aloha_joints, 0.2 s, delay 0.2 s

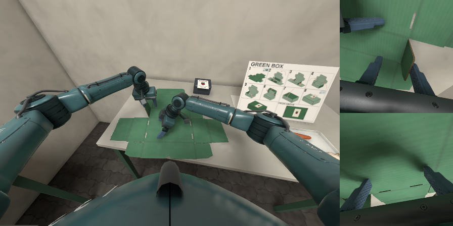R joints 64 16 -80 78 81 -63 -33, 488 53 18, 0 48 -88, -100 1 0, 106. L joints 76 25 -80 72 72 -76 45, 602 114 81, 23 -12 -97, 4 99 -11, 56. Torso joints 374. Base. Head 0 45. Camera 108 -1 504, 71 0 -71, 0 -100 0
[1.334, 0.431, -1.396, 1.249, 1.263, -1.326, 0.777, 0.51, 1.124, 0.284, -1.393, 1.368, 1.408, -1.101, -0.577, 0.96, 0.374, 0.000, 0.000, 0.000, 0.000, 0.785]

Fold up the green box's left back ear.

[1.250, 0.352, -1.289, 1.099, 1.428, -1.223, 0.619, 0.51, 1.111, 0.273, -1.405, 1.346, 1.398, -1.092, -0.582, 0.96, 0.373, 0.000, 0.000, 0.000, 0.001, 0.785]
